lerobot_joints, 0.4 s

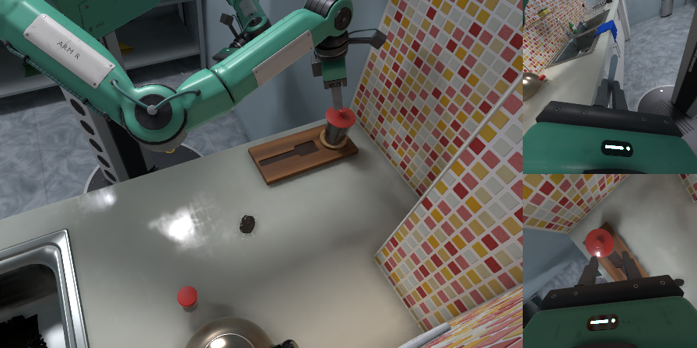R joints 69 -2 -68 78 -129 92 -140, 632 149 199, 27 15 -95, 51 -86 0, 46. L joints 0 40 -31 127 -83 67 -101, 300 56 127, -26 -91 -32, -75 40 -53, 10. Torso joints 736. Base. Camera 810 -491 755, -28 51 -81, 83 56 7
{"right_j1.pos": 68.6, "right_j2.pos": -1.6, "right_j3.pos": -68.3, "right_j4.pos": 78.3, "right_j5.pos": -128.7, "right_j6.pos": 92.1, "right_j7.pos": -140.5, "right_grip.pos": 42, "left_j1.pos": 0.1, "left_j2.pos": 39.6, "left_j3.pos": -30.5, "left_j4.pos": 127.5, "left_j5.pos": -82.5, "left_j6.pos": 67.0, "left_j7.pos": -101.2, "left_grip.pos": 9, "t1.pos": 736.4, "forward.pos": 0.0, "left.pos": 0.0, "turn_left.pos": 0.0}

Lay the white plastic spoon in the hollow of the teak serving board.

{"right_j1.pos": 67.3, "right_j2.pos": 7.2, "right_j3.pos": -65.5, "right_j4.pos": 87.4, "right_j5.pos": -126.8, "right_j6.pos": 94.8, "right_j7.pos": -140.9, "right_grip.pos": 42, "left_j1.pos": 4.7, "left_j2.pos": 38.1, "left_j3.pos": -35.7, "left_j4.pos": 129.0, "left_j5.pos": -102.3, "left_j6.pos": 66.1, "left_j7.pos": -97.6, "left_grip.pos": 7, "t1.pos": 737.1, "forward.pos": 0.0, "left.pos": 0.0, "turn_left.pos": 0.0}
